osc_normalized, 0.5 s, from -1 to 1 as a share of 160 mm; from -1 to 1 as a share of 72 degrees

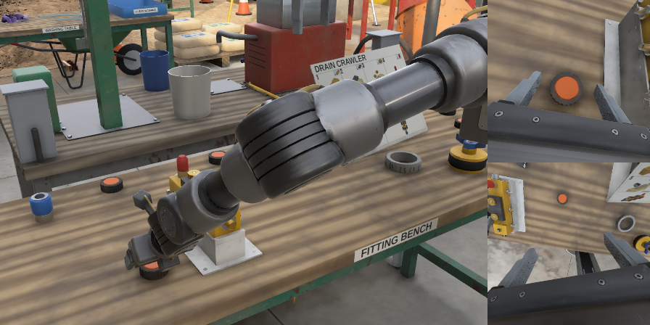R 507 51 1248, 0 0 -100, 0 -100 0, 110. L 578 514 860, 65 -29 -71, -41 -91 0, 88. Base. Camera -65 1060 1448, 55 -72 -42, -80 -60 -1

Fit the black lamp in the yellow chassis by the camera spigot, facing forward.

[0.000, 0.000, 0.000, 0.000, 0.000, 0.000, -1.00, 0.001, 0.000, -0.109, 0.000, 0.000, 0.000, -0.60, 0.000, 0.000, 0.000]
